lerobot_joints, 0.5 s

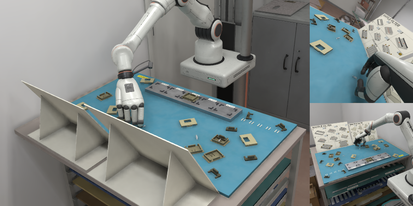R joints -2 41 77 29 52 -91, 769 138 31, 1 1 -100, 60 80 1, 8, tips 24 46 155, 25 88 156, 9 62 105, -14 57 94, -30 55 85. Torso joints 427. Base. Camera 1700 1137 904, -63 -60 -50, -66 75 -7
{"j1.pos": -1.5, "j2.pos": 41.0, "j3.pos": 77.1, "j4.pos": 28.7, "j5.pos": 52.1, "j6.pos": -91.4, "grip.pos": 6, "thumb_x.pos": 24.5, "thumb_y.pos": 45.8, "thumb_z.pos": 155.0, "index_x.pos": 25.1, "index_y.pos": 87.7, "index_z.pos": 156.5, "middle_x.pos": 8.8, "middle_y.pos": 61.8, "middle_z.pos": 105.3, "ring_x.pos": -14.0, "ring_y.pos": 57.0, "ring_z.pos": 94.1, "little_x.pos": -29.9, "little_y.pos": 55.3, "little_z.pos": 84.7, "t1.pos": 427.5, "forward.pos": 0.0, "left.pos": 0.0, "turn_left.pos": 0.0}

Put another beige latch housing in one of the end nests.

{"j1.pos": -2.9, "j2.pos": 39.9, "j3.pos": 76.4, "j4.pos": 27.0, "j5.pos": 52.7, "j6.pos": -88.7, "grip.pos": 22, "thumb_x.pos": 23.4, "thumb_y.pos": 31.2, "thumb_z.pos": 156.0, "index_x.pos": 22.9, "index_y.pos": 102.2, "index_z.pos": 157.5, "middle_x.pos": 8.7, "middle_y.pos": 61.4, "middle_z.pos": 106.0, "ring_x.pos": -14.1, "ring_y.pos": 57.1, "ring_z.pos": 94.6, "little_x.pos": -29.6, "little_y.pos": 55.3, "little_z.pos": 84.7, "t1.pos": 427.5, "forward.pos": -0.1, "left.pos": 0.0, "turn_left.pos": 0.0}
